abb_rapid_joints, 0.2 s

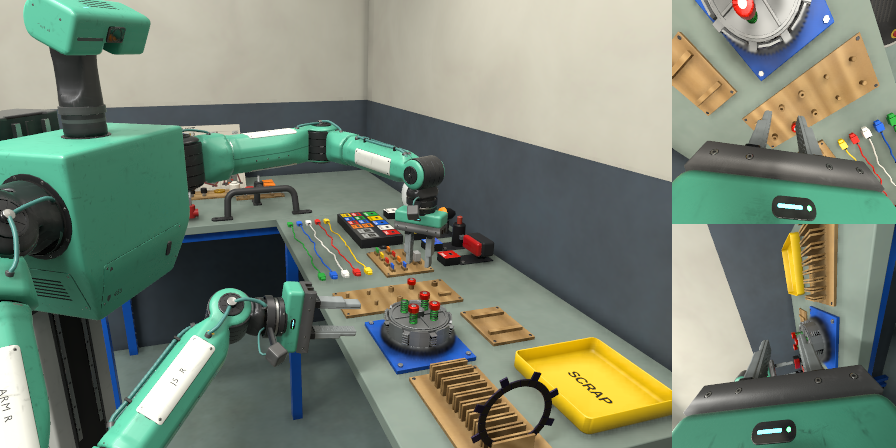R joints 34 31 -62 131 -14 -57 146, 534 5 147, 85 50 -16, -14 -8 -99, 40. L joints 91 56 -94 95 90 -87 -67, 614 358 119, 0 0 -100, -96 27 0, 36. Torso joints 633. Base. Camera 714 -750 585, -25 91 -33, 97 26 0
T_ROB_R: MoveAbsJ [33.8,30.7,-62.2,130.6,-13.8,-56.9,145.7], vmax, fine, tool0;
T_ROB_R: g_MoveTo 40.5;
T_ROB_L: MoveAbsJ [91.2,56.4,-93.7,94.9,90.4,-86.9,-67.5], vmax, fine, tool0;
T_ROB_L: g_MoveTo 35.7;
Set_torso [633.2];
Set_base [0.0,0.0,0.0];

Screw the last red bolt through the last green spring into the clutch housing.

T_ROB_L: MoveAbsJ [89.3,60.2,-94.3,95.4,89.0,-85.0,-46.4], vmax, fine, tool0;
Set_base [-0.1,-0.1,0.0];
